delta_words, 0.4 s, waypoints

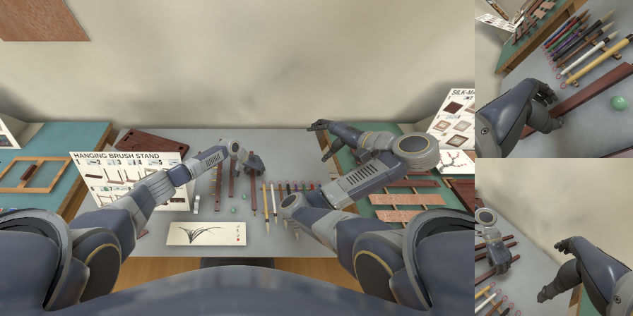R 280 438 339, -28 93 23, -30 -31 90, 96, tips 15 -12 123, 21 106 124, 4 106 125, -13 107 122, -28 104 102. L 79 722 364, -1 100 0, -100 -1 1, 37, tips 15 -21 124, 21 -73 125, 4 -73 125, -12 -72 122, -28 -75 109. Base. Head 0 57. Camera 758, 0 84 54, 100 0 0

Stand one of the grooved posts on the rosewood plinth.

R right 0t500500500i500500500r500500500 L left 1 down 20 tipaway 0 close 13t501489498i500506499m500503499r500500500l500500500 B500500500 E500499
